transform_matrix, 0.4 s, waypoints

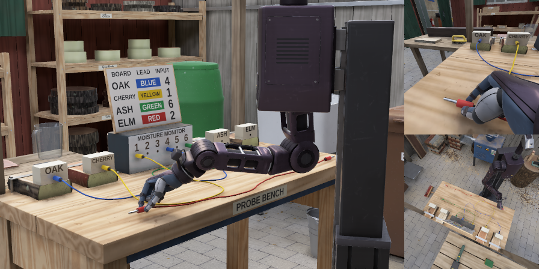R 413 -40 31, 33 56 -76, 83 -55 -4, 3, tips 13 28 104, 14 49 106, 5 38 53, -9 36 47, -18 35 42. Base. Camera -19 1269 478, 21 -96 -19, -98 -21 0
matrix: 0.443 0.834 0.331 0.413 0.621 -0.551 0.558 -0.040 0.647 -0.041 -0.761 0.031; gripper: 0.003; thumb: 0.013 0.028 0.104; index: 0.014 0.049 0.106; middle: 0.005 0.038 0.053; ring: -0.009 0.036 0.047; little: -0.018 0.035 0.042
base: 0.000 0.000 0.000

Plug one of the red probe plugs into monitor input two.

matrix: 0.641 0.572 0.512 0.420 0.378 -0.816 0.438 -0.140 0.668 -0.087 -0.739 0.071; gripper: 0.000; thumb: 0.015 0.044 0.098; index: 0.016 0.032 0.099; middle: 0.005 0.038 0.052; little: -0.018 0.034 0.043
